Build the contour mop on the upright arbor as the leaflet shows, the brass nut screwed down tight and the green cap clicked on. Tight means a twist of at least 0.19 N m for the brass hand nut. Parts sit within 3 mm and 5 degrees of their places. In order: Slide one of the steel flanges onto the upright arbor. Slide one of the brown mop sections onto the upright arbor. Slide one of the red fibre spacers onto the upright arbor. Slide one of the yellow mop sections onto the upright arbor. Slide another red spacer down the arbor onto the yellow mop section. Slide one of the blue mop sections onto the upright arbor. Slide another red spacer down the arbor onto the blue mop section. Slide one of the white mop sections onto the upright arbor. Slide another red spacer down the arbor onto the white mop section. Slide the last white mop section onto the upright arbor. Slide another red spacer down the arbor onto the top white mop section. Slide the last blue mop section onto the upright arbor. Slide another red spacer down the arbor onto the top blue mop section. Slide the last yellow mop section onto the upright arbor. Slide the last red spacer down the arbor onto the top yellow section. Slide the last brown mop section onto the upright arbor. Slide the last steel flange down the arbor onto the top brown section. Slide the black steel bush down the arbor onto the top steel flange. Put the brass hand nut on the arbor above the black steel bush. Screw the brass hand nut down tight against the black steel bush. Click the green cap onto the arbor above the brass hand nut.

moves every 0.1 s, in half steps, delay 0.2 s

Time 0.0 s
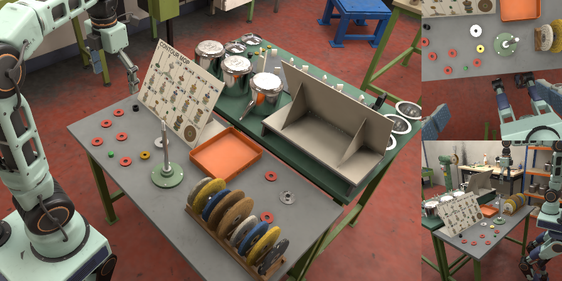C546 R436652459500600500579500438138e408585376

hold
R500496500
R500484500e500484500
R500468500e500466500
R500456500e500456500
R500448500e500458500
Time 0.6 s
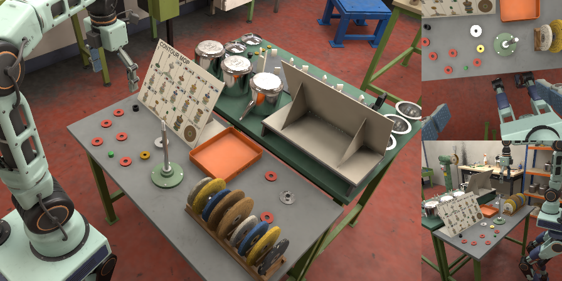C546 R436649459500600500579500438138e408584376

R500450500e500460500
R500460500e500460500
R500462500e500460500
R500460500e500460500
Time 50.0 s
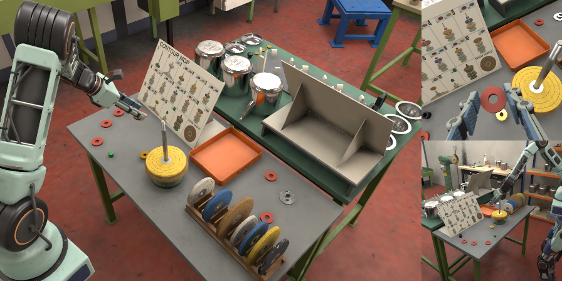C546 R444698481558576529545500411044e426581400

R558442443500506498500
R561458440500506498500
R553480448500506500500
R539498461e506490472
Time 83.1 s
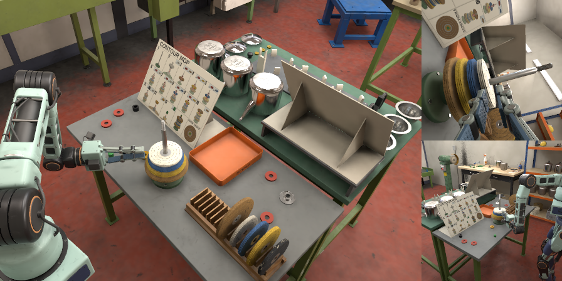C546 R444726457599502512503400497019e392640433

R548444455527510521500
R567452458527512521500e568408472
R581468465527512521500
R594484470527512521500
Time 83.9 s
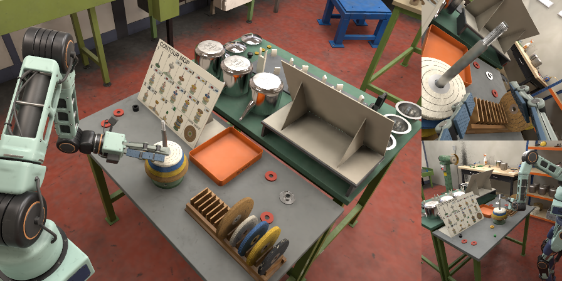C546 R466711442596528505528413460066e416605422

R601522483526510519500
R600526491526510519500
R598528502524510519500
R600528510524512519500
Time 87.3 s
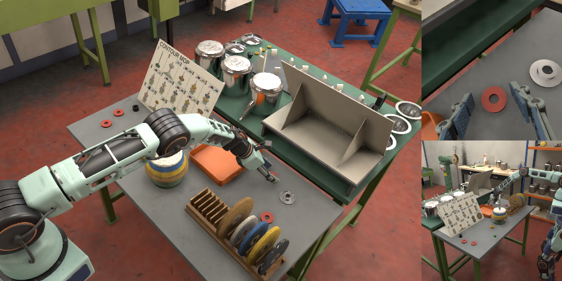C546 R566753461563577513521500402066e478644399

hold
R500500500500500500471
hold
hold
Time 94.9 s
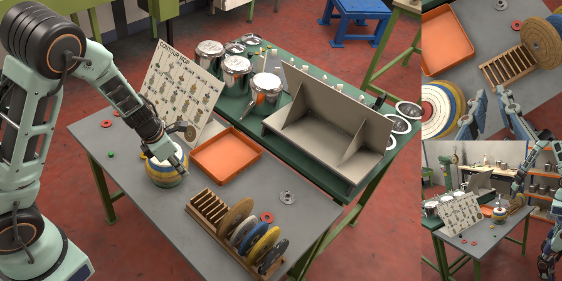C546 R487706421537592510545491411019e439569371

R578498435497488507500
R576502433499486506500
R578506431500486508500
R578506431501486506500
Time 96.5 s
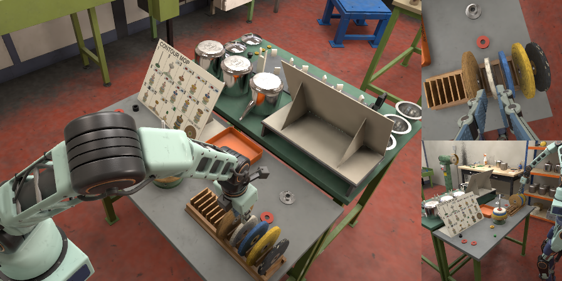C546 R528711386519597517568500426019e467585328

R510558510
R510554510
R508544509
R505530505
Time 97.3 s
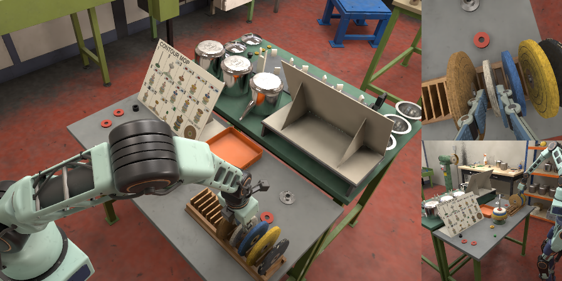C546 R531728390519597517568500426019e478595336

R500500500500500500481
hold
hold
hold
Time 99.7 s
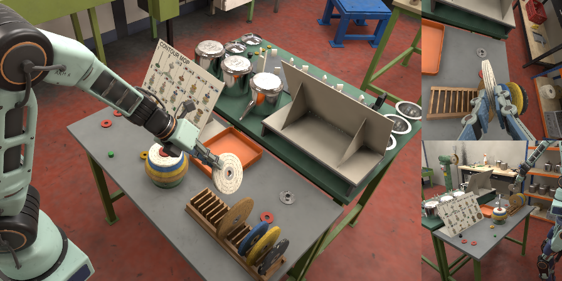C546 R506682411569572506565441453011e432564356

R428496564488486470500
R431500559488484470500
R432500557487484468500
R432500555485484468500
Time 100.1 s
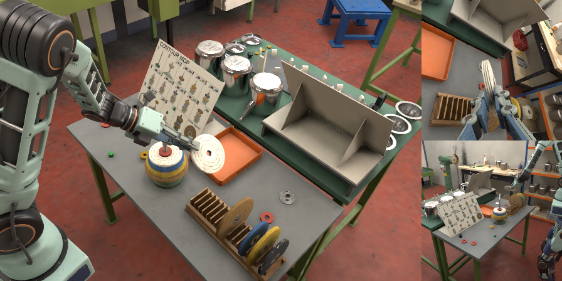C546 R492680424582557507555425464011e436568370

R432502555485484468500
R435504552487484468500e492566602
R436504554487484468500
R436504554487484468500
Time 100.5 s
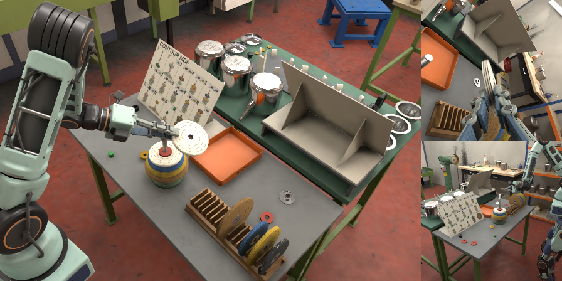C546 R475681438593534514537409481011e437579391

R434502555487484468500e427556583
R439506549487484468500e406546569
R444510544488484472500e403542555
R460514533492488479500e420538539
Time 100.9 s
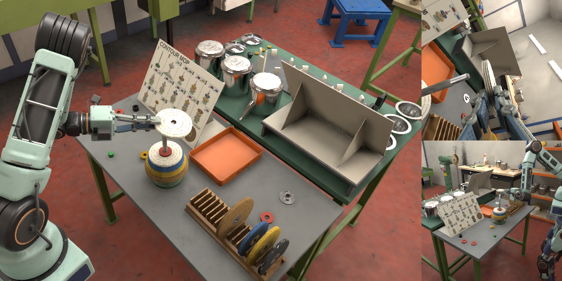C546 R461681449596513523515401493011e428592411

R475514519493494487500e444526524
R489510508496496493500e470516512
hold
hold
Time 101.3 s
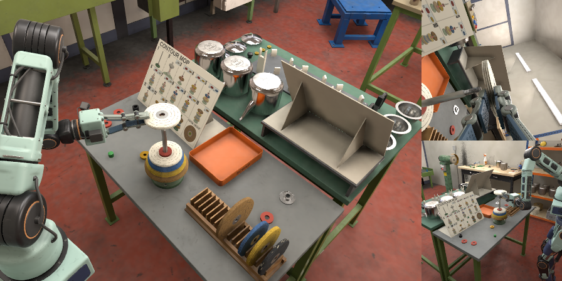C546 R453684455596501529501400500011e411601420

hold
R502508502e493506504
R504516501e486512509
R502522500e482516512
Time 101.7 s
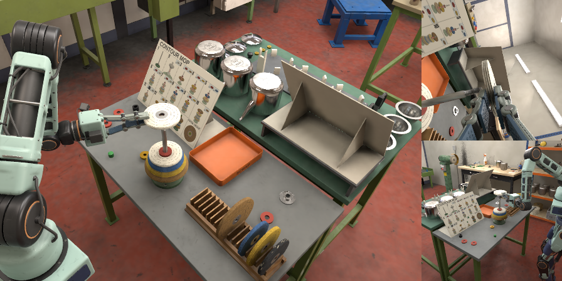C546 R453684456595500530500400500011e410601420

R500528500e480520512
R500536500e472528514
R500546500e467536517
R500552500e476544521
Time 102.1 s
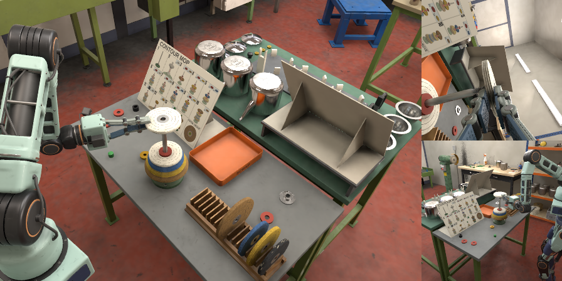C546 R453690456595500530500400500011e406605423

R500560498
R500572500
R500584500
R500580498
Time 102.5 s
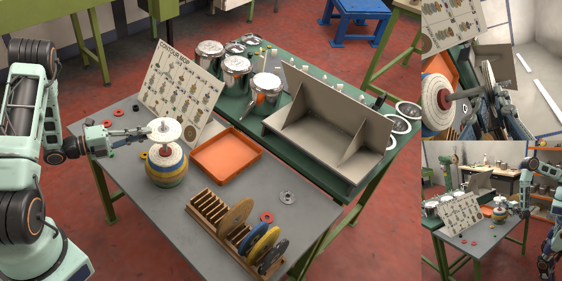C546 R453700456595500530500400500011e401614427

R500568498
R500550498
R500534498
R500518500
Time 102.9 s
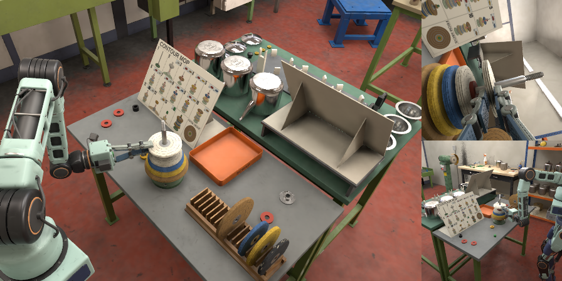C546 R453719456595499530499400500011e399631432

hold
hold
hold
hold
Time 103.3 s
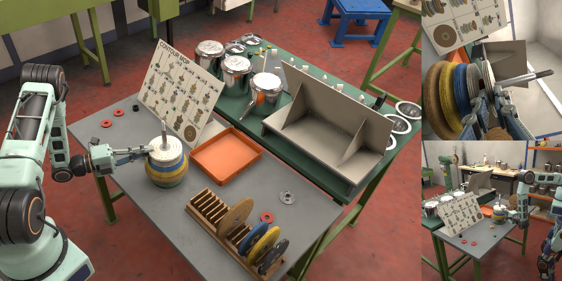C546 R453722456595500530500400500011e399635433

R500496498500502500514
R498494498500502500506
R482496493e481496498
R463500489e456498495
R455500489503500504500e460496494
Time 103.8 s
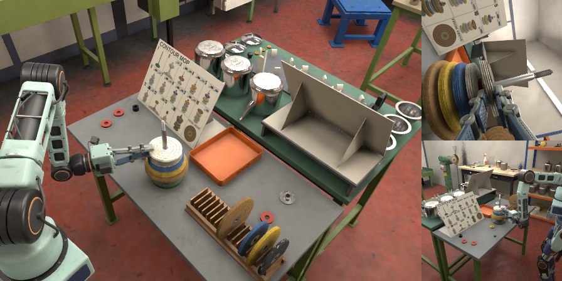C546 R453721456596500530500400500018e399634433

R458502494506502507540
R462506514511506516540
R461512539517506523540
R460516555520508528537
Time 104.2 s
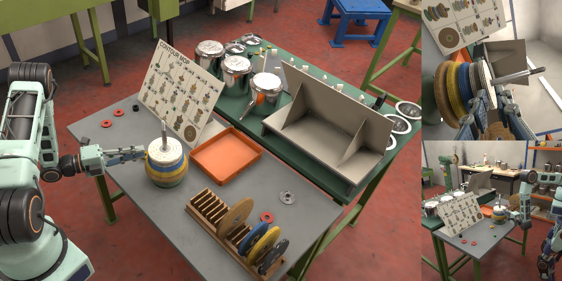C546 R446721454595502530502400499017e392633432

R460518563521508530500
R463518567521508530500
R462518563520506528500
R460518563520506528500
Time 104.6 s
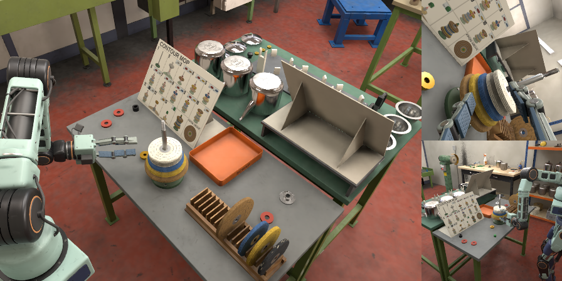C546 R436725465595518525522404483066e393629431

R459518566521506530500e516496501
R462518563521506530500e519500502
R462518565521506530500
R459518566521506530500
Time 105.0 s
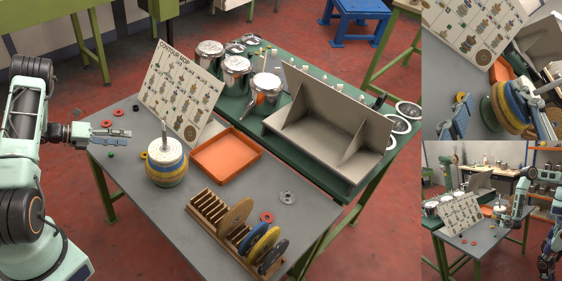C546 R427729479591534523541415467066e395629431

R459518566523506530500
R460518565523506530500
R460518565521506530500
R460518565521506530500
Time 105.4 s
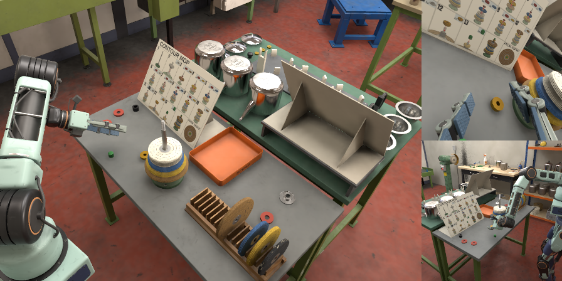C546 R418733493583550525556432452066e396630432

R460518563521506530500e511520506
R460520563521506530500e511524506
R460520565523506530500e507524505
R459518566523506530500
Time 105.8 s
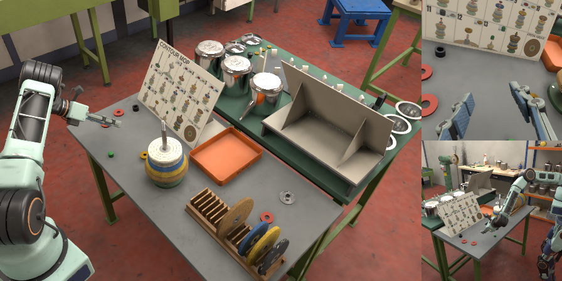C546 R409737507572564529565455439066e398635433

R460518565522506528500
R461518559520506528500
R467518550520504527500
R478514533517502521500
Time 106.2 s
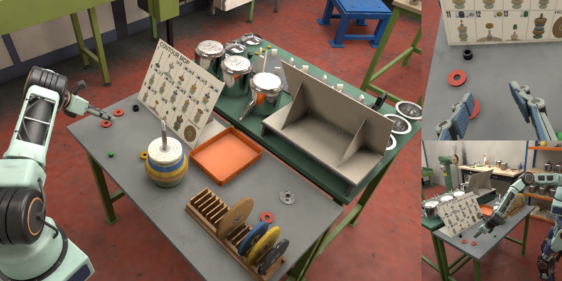C546 R401740522559573536568480430066e398641434

R491512514511502514500
R496508503
hold
hold
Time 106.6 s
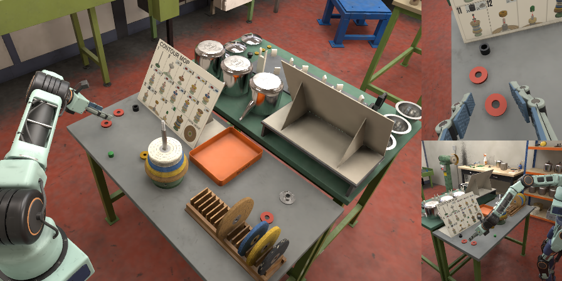C546 R396744529548576543567499426066e399644434

R500500500
R500502500
R500512500
R500524500
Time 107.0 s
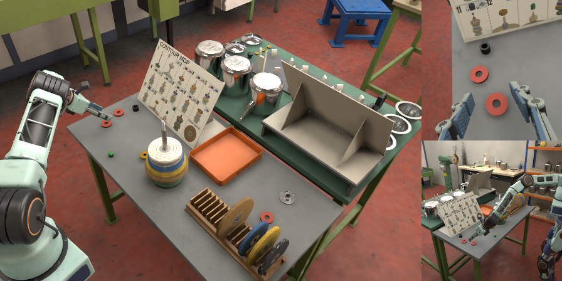C546 R396744529548576543567500426066e399644434

R500534500
R500538498
R500534498
R500524500
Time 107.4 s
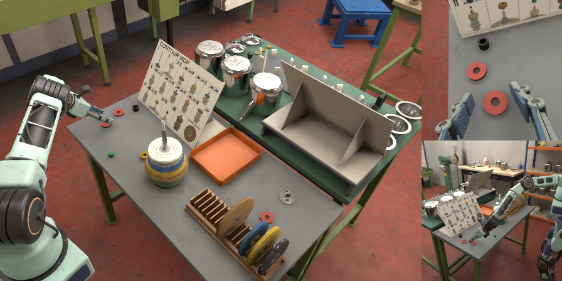C546 R396750529548577543567499426066e398648434

R500512500
hold
hold
R500500500
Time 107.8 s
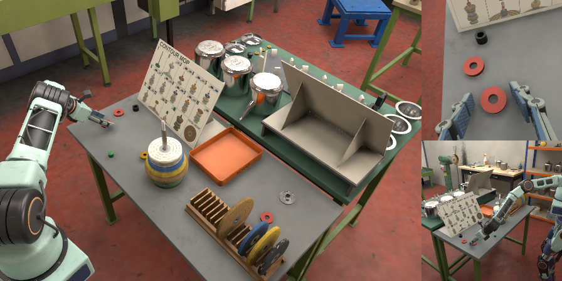C546 R396754529548576543567500426066e396652434

R500500500500500502471
hold
R500500500500500500500
hold
hold
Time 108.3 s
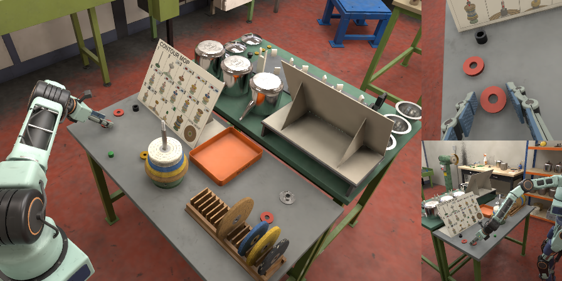C546 R396754529547577543567500426048e397652434

hold
R500496500
R500478500500500500490e509484502
R504456499e518462500
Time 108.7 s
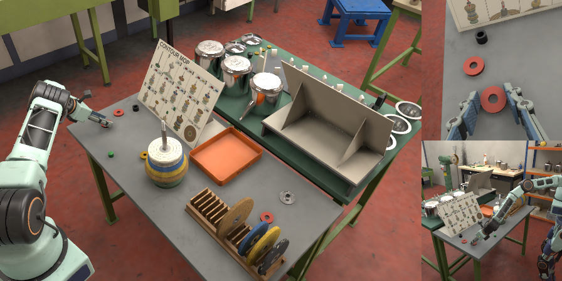C546 R396754529547577543567500426044e397652434

R517436484500502500500e531436502
R534424468500504500500
R549424453498506500500
R560430443
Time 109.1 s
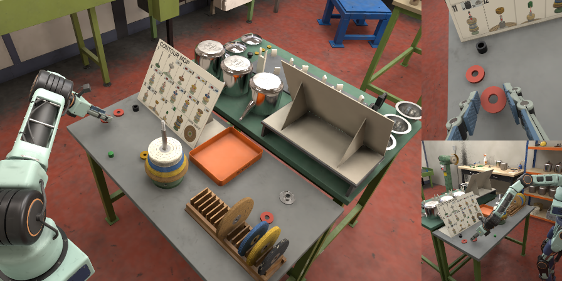C546 R398743527548576544567500426044e401643434

R563430438498506500500
R564430436498506500500
R565430438498508498500e549416459
R563432438
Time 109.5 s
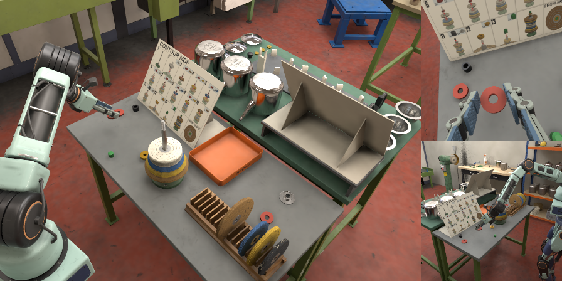C546 R410727514549576543565501424044e412620430

R563432438498506498500
R565432438498506500500
R563434438498506500500
R565434438498506500500
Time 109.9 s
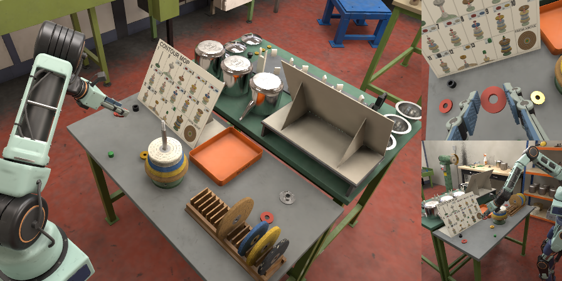C546 R423714502550576541563500422044e422601419

R565434438498506500500e527436431
R565432438498506498500e523438426
R565434440498506498500
R565436438498506500500
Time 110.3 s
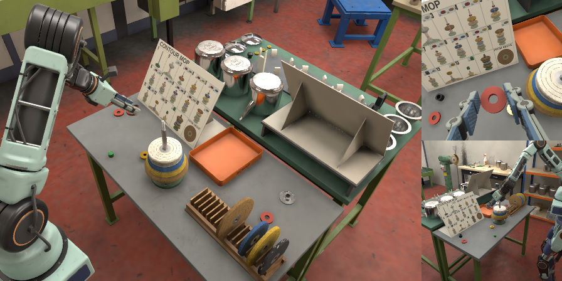C546 R438698487552577538559500420044e428586404

R566438435500506500500
R568442433500506500500
R568454435498506500500
R569468437
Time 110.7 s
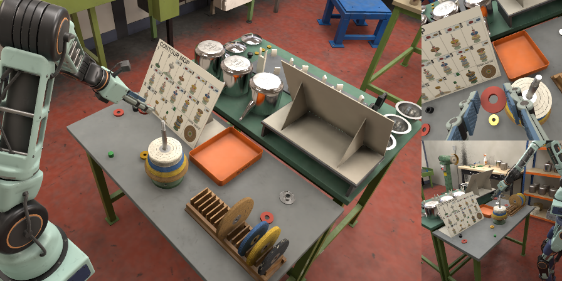C546 R453684473553576537557500418044e429573386

R553488450500504500500
R534502466
R517506484
hold
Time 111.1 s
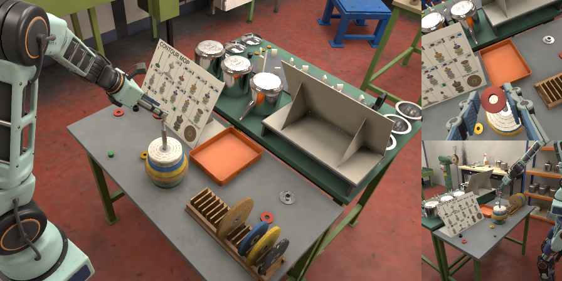C546 R465678461554577535554501416044e426566372

hold
hold
R502512500
R502528500
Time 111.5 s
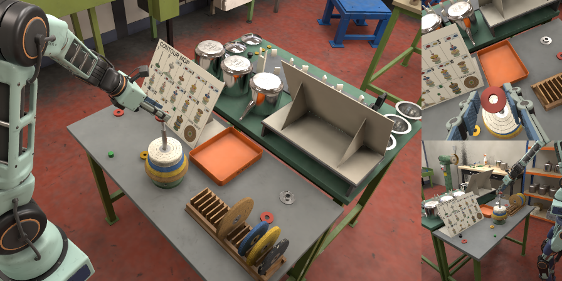C546 R467679459554577535554500416044e426565371

R502538500
R500544500
R498552498e530522535
R500560498
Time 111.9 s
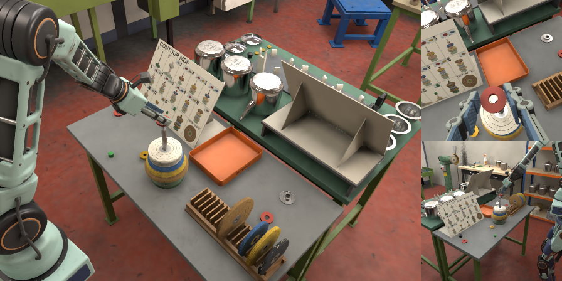C546 R467685459554577535554500416044e428567374

R500570500
R500582500
R500582498
R500576498
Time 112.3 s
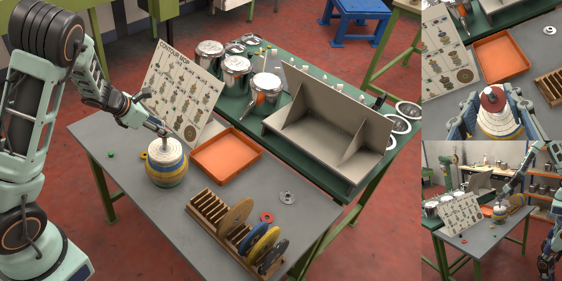C546 R467699459554577535554500416044e435573383

R498556500500500500500
R498538498
R500518500
hold
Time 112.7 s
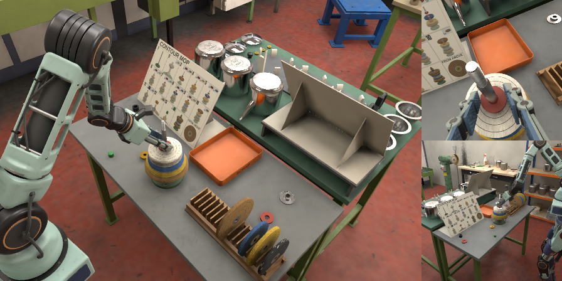C546 R467714459554576534554500416044e442583394

hold
hold
R500500500500500500517
hold
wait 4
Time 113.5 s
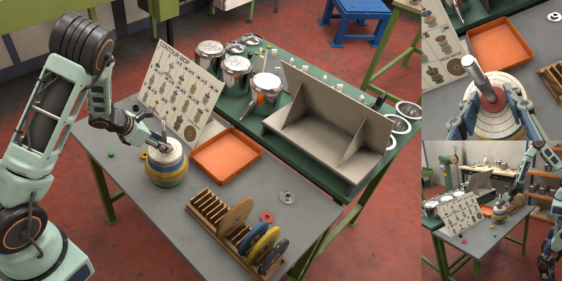C546 R467716459554577535554500416044e444585396

hold
hold
R498496498
R486484491
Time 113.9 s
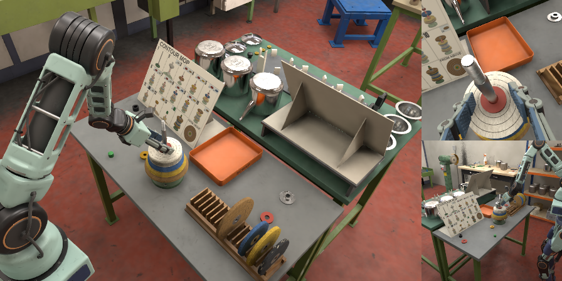C546 R467716459554577535554500416061e443585396

R474472481498500500500
R466462466495498503500
R474458452489498508461
R502462430484500511500
